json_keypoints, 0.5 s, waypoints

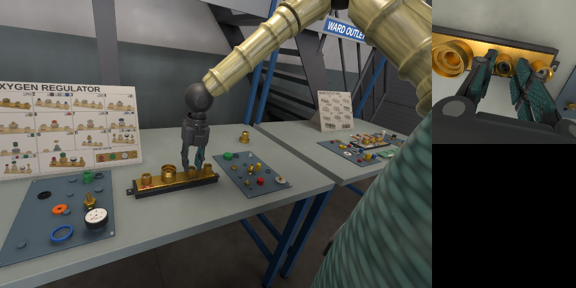R 655 -78 957, 0 1 -100, -31 -95 -1, 32. Camera 181 255 1334, 66 -60 -45, -61 -78 14
{"arm": {"points": [655.1, -78.8, 1076.7, 663.2, -52.8, 957.0, 647.3, -102.6, 956.5]}}

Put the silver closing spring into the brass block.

{"arm": {"points": [655.6, -94.5, 1090.9, 663.9, -68.4, 971.2, 647.9, -118.4, 970.7]}}
